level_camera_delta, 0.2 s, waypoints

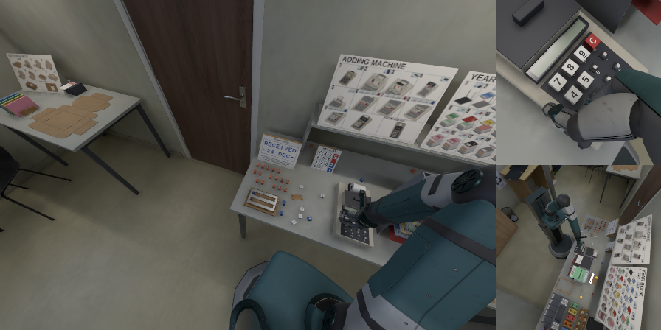R 432 772 247, -49 81 31, 79 57 -24, 0, tips 53 48 116, 20 48 122, 5 37 105. Base. Camera 851, 0 81 59, 100 0 0

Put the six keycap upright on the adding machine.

R549497481500501499500t498500501i500500500m500500500 B499500500
